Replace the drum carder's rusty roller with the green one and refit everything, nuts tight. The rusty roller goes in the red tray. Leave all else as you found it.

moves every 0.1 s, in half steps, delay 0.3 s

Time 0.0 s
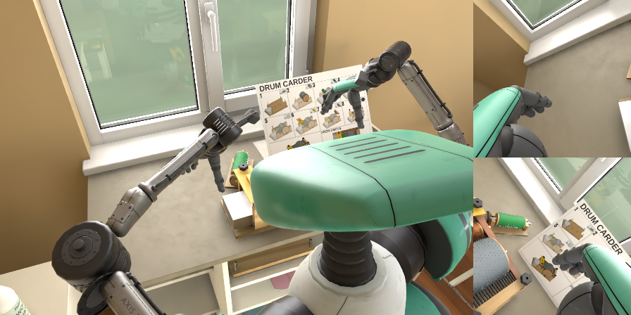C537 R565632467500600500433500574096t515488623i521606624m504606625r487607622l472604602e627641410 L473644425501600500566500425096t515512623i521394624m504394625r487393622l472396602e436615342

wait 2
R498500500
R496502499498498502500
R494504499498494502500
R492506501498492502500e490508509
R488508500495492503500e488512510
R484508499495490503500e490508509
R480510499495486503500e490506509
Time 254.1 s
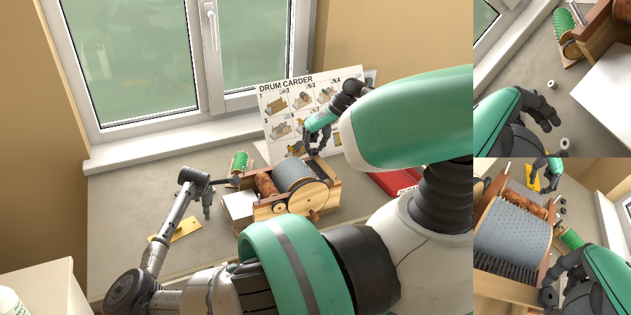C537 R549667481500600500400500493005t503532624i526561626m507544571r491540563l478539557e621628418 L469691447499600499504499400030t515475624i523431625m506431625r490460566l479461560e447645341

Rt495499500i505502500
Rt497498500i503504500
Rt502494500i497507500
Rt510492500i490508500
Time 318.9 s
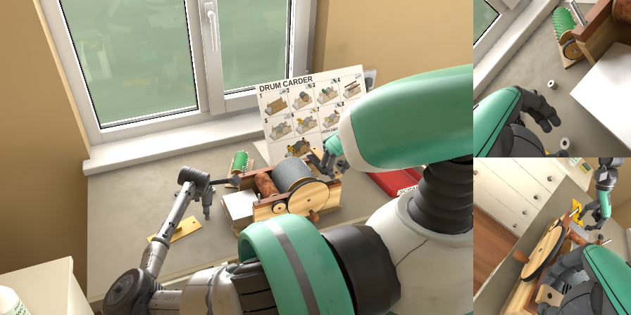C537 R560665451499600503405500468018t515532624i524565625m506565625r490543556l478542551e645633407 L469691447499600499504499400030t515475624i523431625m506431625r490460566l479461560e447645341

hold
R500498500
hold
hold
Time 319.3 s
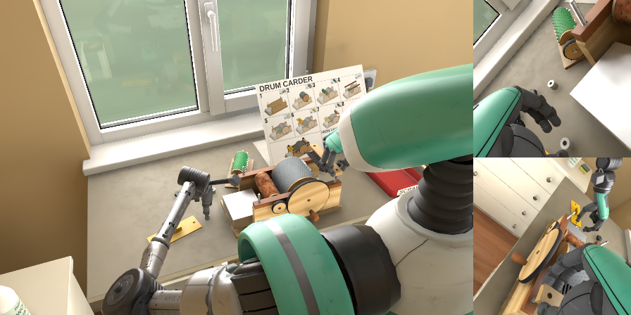C537 R560663451499600503405500468018t515532624i524565625m506565625r490543556l478542551e645632408 L469691447499600499504499400030t515475624i523431625m506431625r490460566l479461560e447645341

R502488500
R508476502
R521476505
R537482509
R552488514
R564496517498502500500
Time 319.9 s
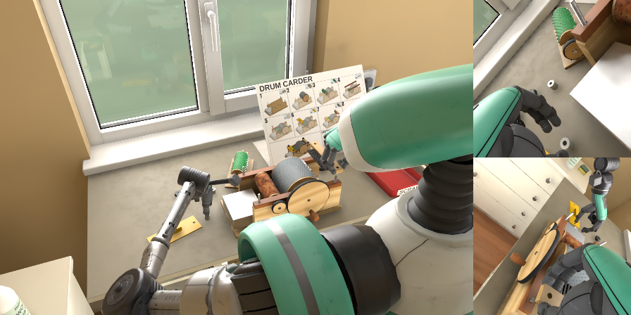C537 R561660451499600504405500468018t515532624i524565625m506565625r490543556l478542551e646631408 L469691447499600499504499400030t515475624i523431625m506431625r490460566l479461560e447645341

R562508515
R554522515
R544538513498500500500
R535552508
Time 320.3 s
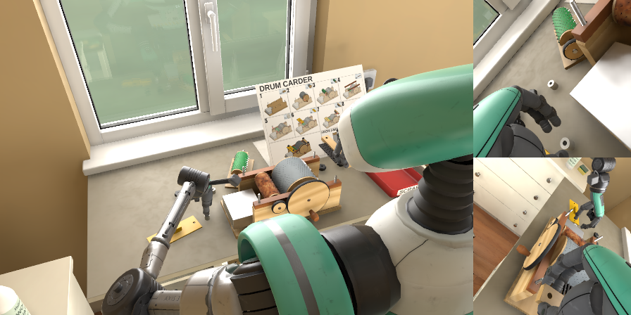C537 R575659455499600503405500469018t515532624i524565625m506565625r490543556l478542551e652629404 L469691447499600499504499400030t515475624i523431625m506431625r490460566l479461560e447645341

R527568506499502498500
R521580505
R514584503e500516492
R510584500498502500500
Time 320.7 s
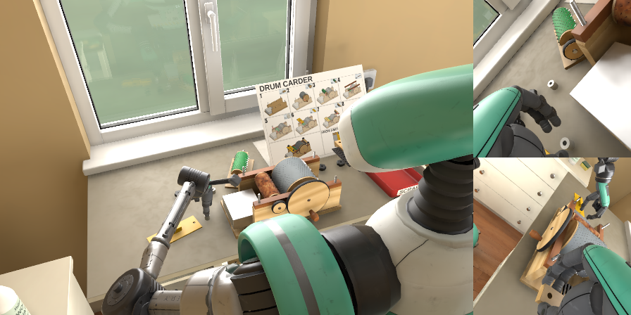C537 R582668457499600502405500469018t515532624i524565625m506565625r490543556l478542551e655631401 L469691447499600499504499400030t515475624i523431625m506431625r490460566l479461560e447645341

R506574499
R502562499500500498500
R500542500
R500528500
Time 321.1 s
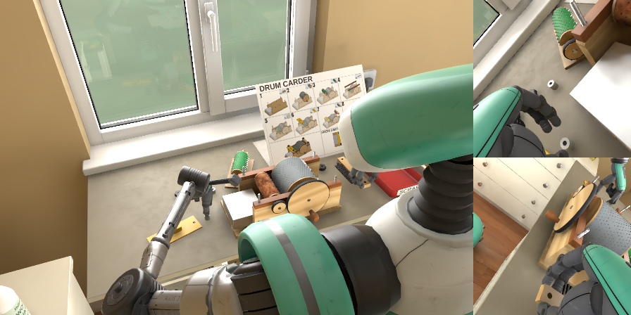C537 R585687458500600500405500470018t515532624i524565625m506565625r490543556l478542551e654636400 L469691447499600499504499400030t515475624i523431625m506431625r490460566l479461560e447645341

hold
R500504498
hold
hold
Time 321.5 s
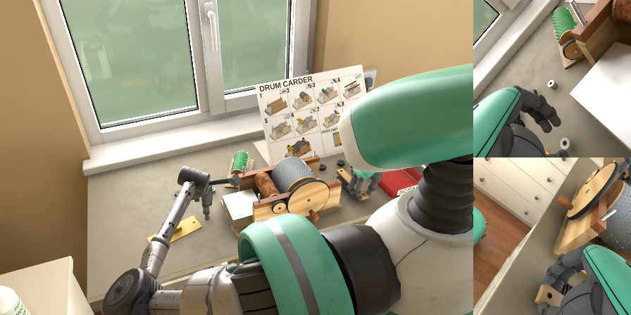C537 R585695458500600500405500470018t515532624i524565625m506565625r490543556l478542551e653638399 L469691447499600499504499400030t515475624i523431625m506431625r490460566l479461560e447645341

hold
R500502500
R500508500
R500512500
R500510500t504523491i498487496m499487494
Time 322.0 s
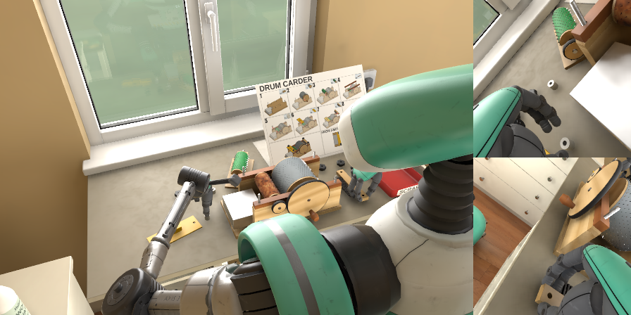C537 R585696458500600500405501470018t515532624i524565625m506565625r490543556l478542551e653638399 L469691447499600499504499400030t515475624i523431625m506431625r490460566l479461560e447645341

R500510500
R500510500
R500512498
R500498500
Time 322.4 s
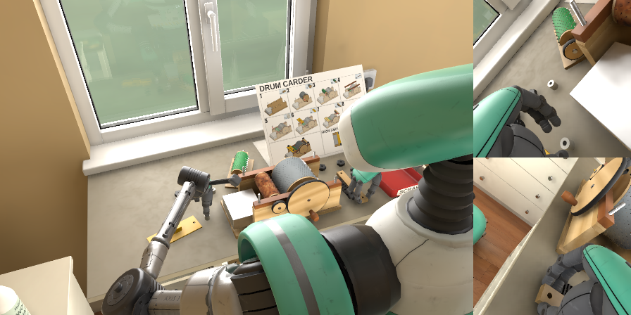C537 R585698458500600500405500470018t516531624i524565625m506564625r490543556l478542551e652639399 L469691447499600499504499400030t515475624i523431625m506431625r490460566l479461560e447645341

R502498500
hold
Rt502524491i498488496
hold
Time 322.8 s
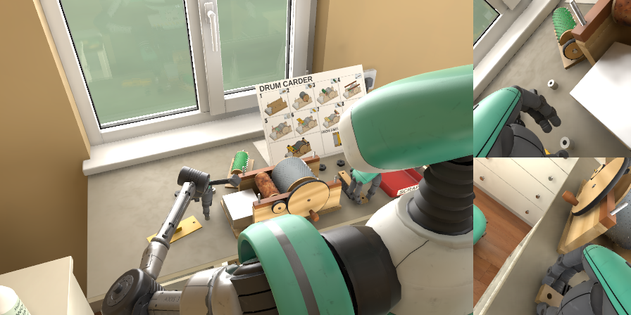C537 R584698458500600500405500470018t517531624i524564625m506564624r490543556l478542551e652639399 L469691447499600499504499400030t515475624i523431625m506431625r490460566l479461560e447645341

hold
Rt500513496i499494498m500494498
Rt500499500i501500500m500499500
Ri500501500m500501500
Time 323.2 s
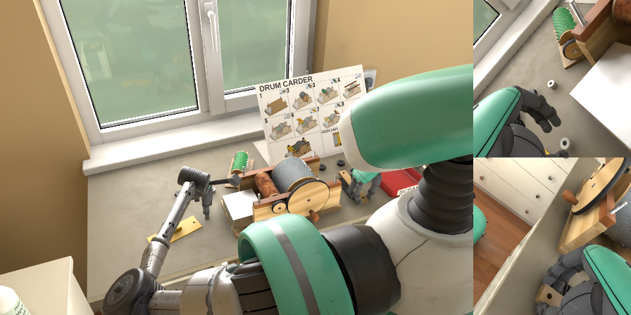C537 R585698458500600500405500470018t516531624i523565625m506564624r490543556l478542551e652639399 L469691447499600499504499400030t515475624i523431625m506431625r490460566l479461560e447645341

Rt500499500i500502500m500502500
Rt500499500i500502500m500502500
Rt500498500i500503500m500503500
Rt500494500i500505500m500505500r500498504l501498502
Rt499495500i500503500m500504500r500499503l501497503
Rr500498507l500498505
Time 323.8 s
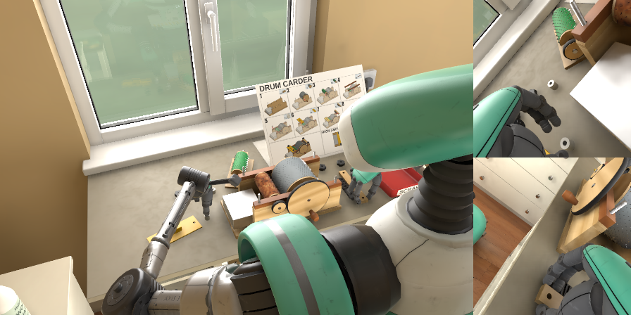C537 R585698458500600500405500470024t516528624i523567625m506566625r490543556l478542551e652639399 L469691447499600499504499400030t515475624i523431625m506431625r490460566l479461560e447645341

Rr500499504
Rr500500504l500500503
Rr500500502
Rr500500502l501500502
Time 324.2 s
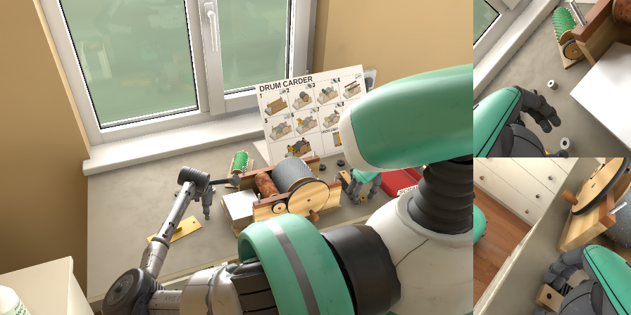C537 R585698458500600500405500470033t516523624i523571625m506571625r490541562l478539556e652639399 L469691447499600499504499400030t515475624i523431625m506431625r490460566l479461560e447645341

Rr500500502
Rr500500502l500500502
Rr500499501
Rl500500501
R500494500
R500486500
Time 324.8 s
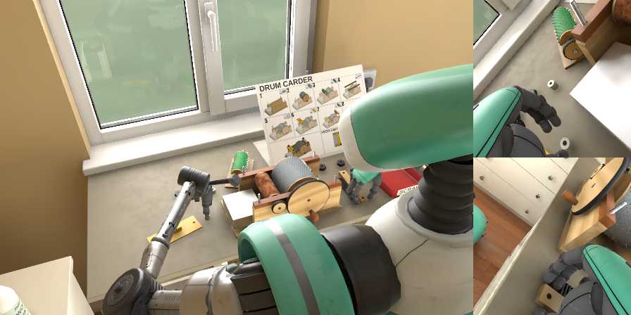C537 R585698458500600500405500470033t516523624i523571625m506571625r490541566l478539559e652639399 L469691447499600499504499400030t515475624i523431625m506431625r490460566l479461560e447645341

R500480500
R499478498
R498484500
R500492500
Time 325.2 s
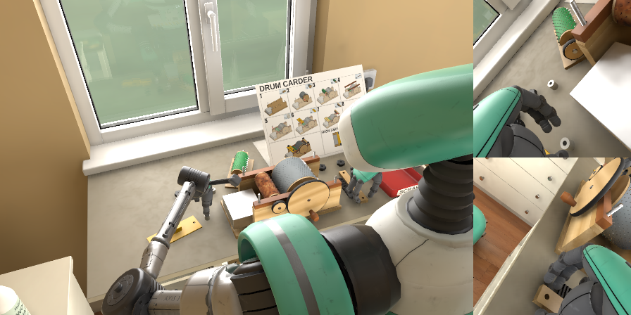C537 R585696458500600500405501470033t516523624i523571625m506571625r490540566l478539560e653638399 L469691447499600499504499400030t515475624i523431625m506431625r490460566l479461560e447645341

hold
hold
hold
Lt500501500i500498500m500501500
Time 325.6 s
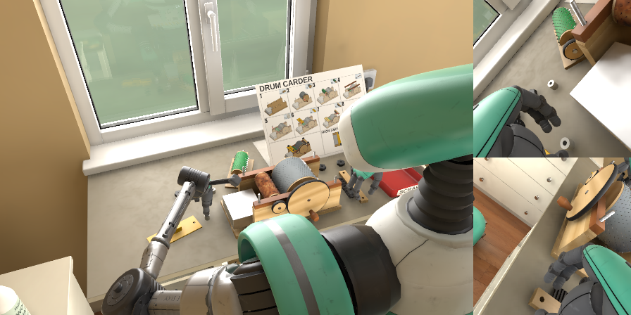C537 R585694458500600500405501470033t516523624i523571625m506571625r490540566l478539560e653637399 L469691447499600499504499400030t515475624i523431625m506431625r490460566l479461560e447645341

Lt500509501i499489502m499508496
R500500500 Lt500522502i496476502m499521478
Lt500531500i495470499m499522463
Lt500527497i496476496m499513461
Lm500505476
Li498496498m501502491
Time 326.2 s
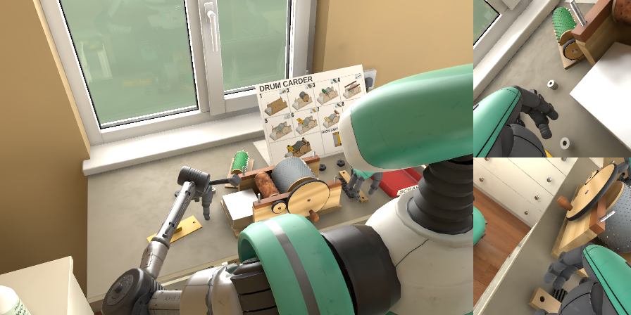C537 R585694458500600500405501470033t516523624i523571625m506571625r490540566l478539560e653638399 L469691447499600499504499400052t515497626i521407628m505451602r490460566l479461560e447645341

Li497497499m501501494
hold
Rt499499500i500501501
Rt499493501i499508502m500494497
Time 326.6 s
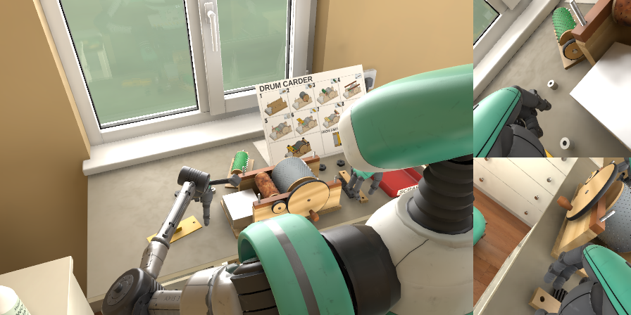C537 R585694458500600500405501470033t516523624i523571625m506571625r490540566l478539560e653638399 L469691447499600499504499400069t515512623i517398625m506456578r490460566l479461560e447645341

Rt499482502i496520502m499482483
Rt500472500i495528499m500474464
Rt501473497i494525496m501481457
Ri495514497m501492470
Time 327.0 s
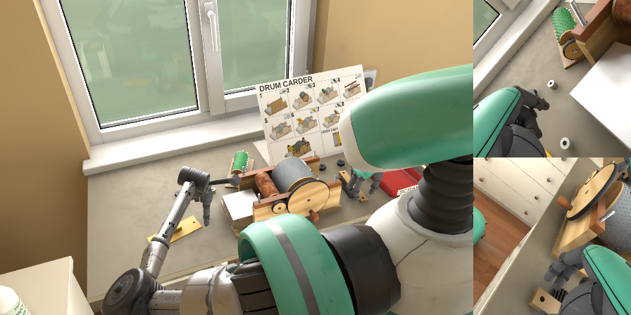C537 R585694458500600500405501470041t515515626i522581627m506562619r490540566l478539560e653638399 L469691447499600499504499400071t515512623i515396624m506456574r490460566l479461560e447645341

Rt500492498m500498489
Rm500500496
hold
hold
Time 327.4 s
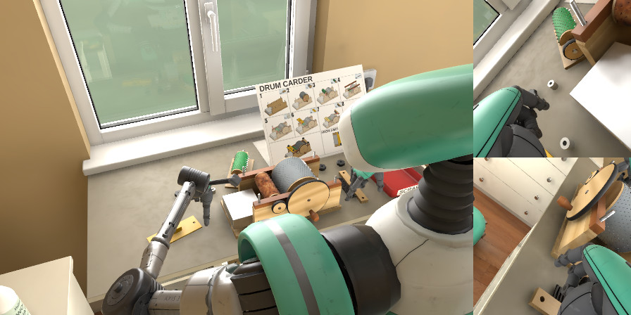C537 R585694458500600500405501470070t515489623i515605624m506543577r490540566l478539560e653638399 L469691447499600499504499400071t515512623i515396624m506456574r490460566l479461560e447645341

hold
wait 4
R494490499500514500500t500502501i500493502 L500488500500498500500t500493502i500502501
R486480497500528500500t500507502i500487502 L500476500t500487501i499508501
R485476494500534500500t500512501i500484501 L502466499500496500500t500484501i499512501
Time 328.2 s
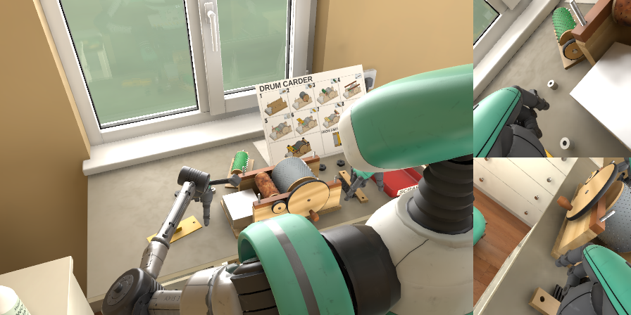C537 R584693458500600500404501471071t515488623i515605624m506543575r490540566l478539560e653638399 L469691447499600499504499400071t515512623i515396624m506456574r490460566l479461560e447645341

R485476494500534502500t500513501i500489500 L503458497500494500500t500488500i500513500
R484476496500534502500i500490500 L505448497500492500500t500489500i500511500
R484476496502534500500i500489500 L507444497500492500500t500487500i500511500
R484476496502534500500t500504499i500489500 L512440495500492500500t500487500i500512500
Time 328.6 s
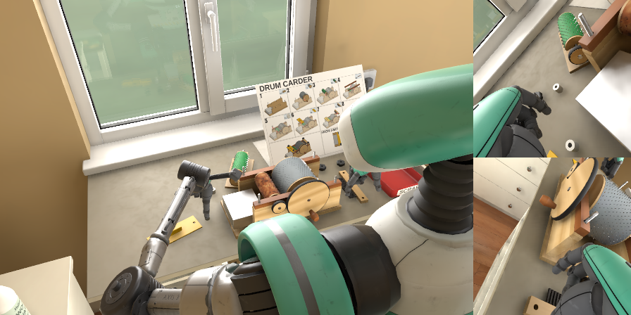C537 R581689457500600500400500493052t515499626i515588626m506543575r490540566l478539560e657636396 L469684447499600499507499400048t515496624i515409625m506456574r490460566l479461560e447643342

R485476494500534500500t500508499i500489499 L516442492500492500500t500490500i500511500
R485476494500534500500t500509500i500494500 L521448491500492500500t500491500i500511500
R484476496502534500500t500509500i500495500 L525454490500492498500t500499500i500504500
R484476496500534500500t500510500i500496500 L529462489500492498500t500502500i500502500
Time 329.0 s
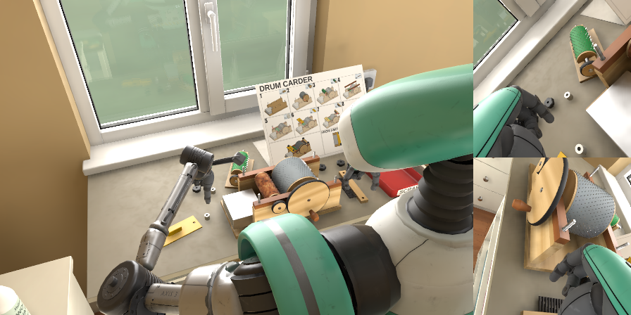C537 R578683456500600500403500522034t515509625i515574625m506543575r490540566l478539560e661633394 L472670446499600500514500401025t515480625i515425626m506456574r490460566l479461560e446641343

R482476496500534500500t500510500 L532468487500494500500t500498500i500503500
R482476496502534500500t500501499i500496499 L536474486500494500500t500496499i500505499
R485476494502534500500t501508498i501489497m500500498r500500499l500500499 L539482483500494500500t500498500i500502500
R485476494500534500500t500504500i499500500m500501500r500500501l501500500 L544490480498494500500t500498500i500503500
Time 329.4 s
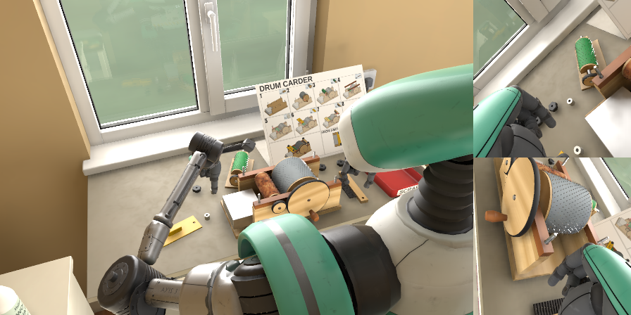C537 R575679455500600500410500544022t515519625i515570625m506543575r490540566l478539560e663631393 L477663443500600500519500402022t515480625i515428626m506456574r490460566l479461560e446640345

R485476494500534500500t500508499i500496499m500500499r500500499l500500499 L548494479498494500500t501494499i501506499m500500498r500500499l500500499
R484476496500534500500t499499501i499506502m500500501r500500501l500500501e491500510 L555498478500492500500t500499500i500499500m499500500r500500501l501500500
R482476496500534500500t500499500 L559502475500490500500i500497500m500500501e513508515
R483476494500534500500 L555504474500492500500m500500501r500500501
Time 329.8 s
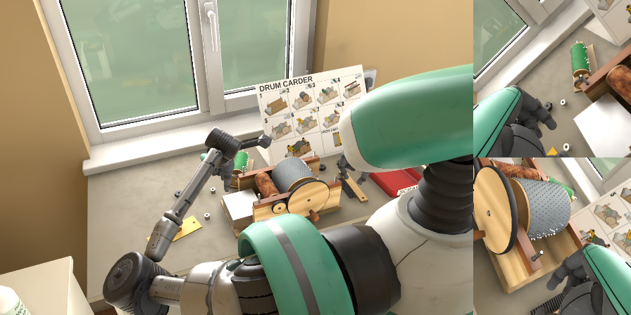C537 R571674454500600500424500565014t515525624i515565624m506544574r490540566l479539559e663631393 L487660439500600500523500403015t515475624i515433625m506456574r490460566l478461559e448641348

R483478494500534500500i500501500 L551504477500494500500
R482476496500534500500 L541508483500494500500
R484476496500534500500 L532512487500494500500
R485478494500532498500 L521514491
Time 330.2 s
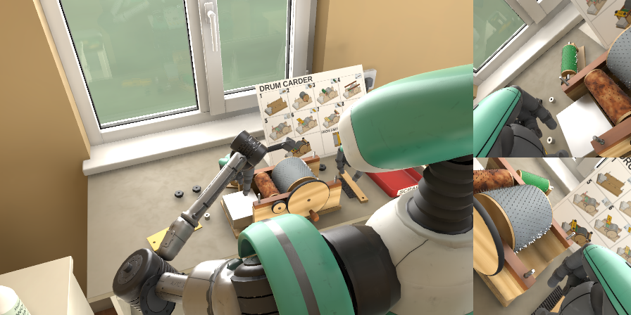C537 R568668453499600500444500583017t515524624i515569626m506543574r490540566l478539560e659632396 L499661433500600500529500404017t515476624i516431625m506456574r490460566l479461560e451643351

R485480494500528498500 L512512495498498500500
R490488498500516500500
R496496499500506500500
L500500500
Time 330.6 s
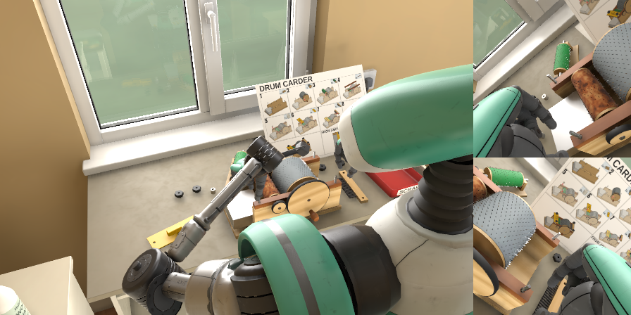C537 R565664452500600500466500594017t515524624i515569625m506543574r490540566l478539560e653635401 L504664431500600500532500405017t515476624i516430625m506456574r490460566l479461560e454645352

hold
L500502500
R490508498 L505508505
R482518496500502500500 L510518511500502500500
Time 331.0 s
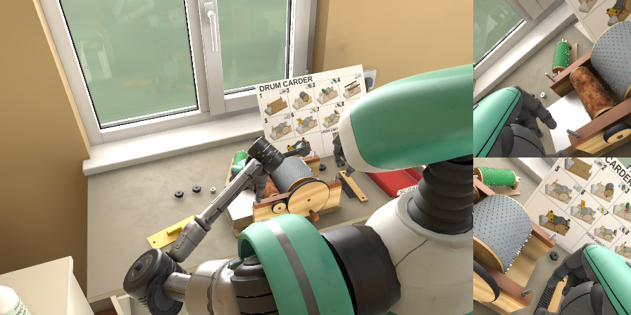C537 R565663452500600500468500595017t515524624i515569625m506543574r490540566l478539560e652636401 L504664431500600500533500405017t515476624i516430625m506456574r490460566l479461560e454645352

R482524496 L512526511500504500500
R486528497500502500500 L509528506
R493532496 L503532503502502500500
R499534498 L500534500
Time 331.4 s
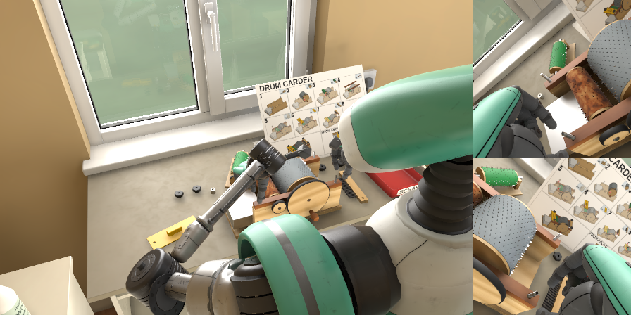C537 R561667451500600500469500595017t515524624i515569625m506543574r490540566l478539560e650638402 L506669433500600499531499405017t515476624i516430625m506456574r490460566l479461560e455647352

R502528499 L500528498
R502518500 L500516500
R500510500 L500508500
hold
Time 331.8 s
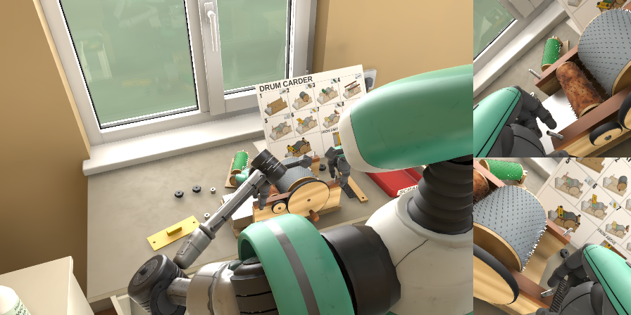C537 R561673451499600500470500595017t515524624i515569625m506543574r490540566l478539560e650640400 L506674433500600500530500405017t515476624i516430625m506456574r490460566l479461560e455649350

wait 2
Rt500504501i500495500 Lt500494500i500504500
hold
Rt500504500i500494500 Lt500495500i500504500
Rt500506500i500494500 Lt500496500i500504500
